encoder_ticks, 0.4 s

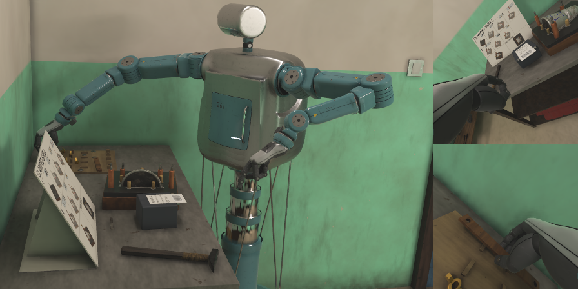R joints 82 65 -112 59 71 -29 51, 529 -613 885, 1 0 -100, 82 -57 0, 15, tips 16 31 124, 21 60 125, 4 60 125. L joints 33 97 -49 131 60 -37 33, 380 359 988, 0 0 -100, -95 30 0, 0, tips 33 -78 95, 29 -110 121, 5 -40 64. Torso joints 361. Base. Camera 1661 1331 1535, -72 -65 -26, -68 73 6
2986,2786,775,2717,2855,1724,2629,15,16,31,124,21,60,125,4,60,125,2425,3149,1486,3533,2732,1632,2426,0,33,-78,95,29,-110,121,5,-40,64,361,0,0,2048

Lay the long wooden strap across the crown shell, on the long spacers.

3099,2857,754,2953,2751,1641,2661,0,17,48,119,21,51,122,4,53,122,2426,3150,1487,3534,2734,1631,2425,0,33,-78,95,29,-110,121,5,-40,64,360,0,0,2048
